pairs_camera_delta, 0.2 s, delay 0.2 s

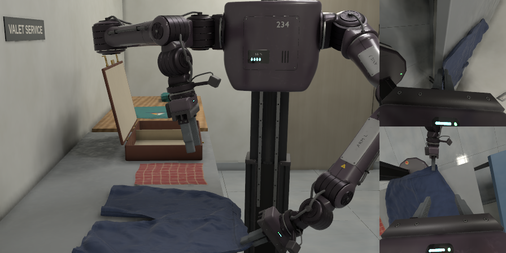R 9 44 1070, 21 96 16, -20 21 -96, 60. L 153 312 1155, -77 46 44, -58 -79 -20, 3. Base. Camera 571, 0 -98 -21

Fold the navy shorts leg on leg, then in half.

R: position x=+1 y=+0 z=+0 | L: position x=-4 y=+0 z=+0 rotation rx=+0.1 ry=+1.2 rz=+0.7 grip=-3 | base forward=-2 left=-3 turn_left=+1.2
